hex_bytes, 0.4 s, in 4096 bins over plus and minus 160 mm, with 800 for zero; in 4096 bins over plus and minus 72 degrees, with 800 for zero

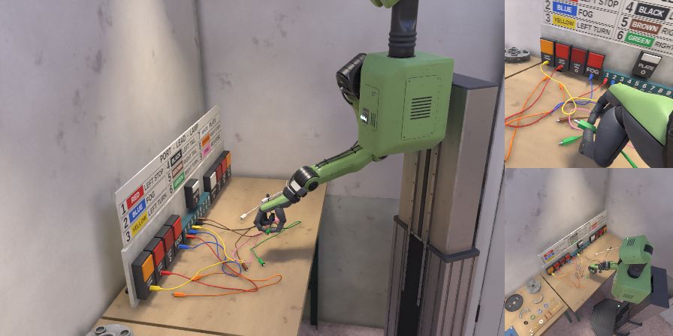R 17 781 1301, -15 92 -35, -97 -7 24, 1, tips 19 34 106, 19 57 107, 6 45 64, -10 42 57. Base. Camera 877, -2 39 92, 100 4 0

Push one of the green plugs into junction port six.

98DBB55FC7AC8929C9FFF81484D7C98187C77D580080080080080A7F4800800800
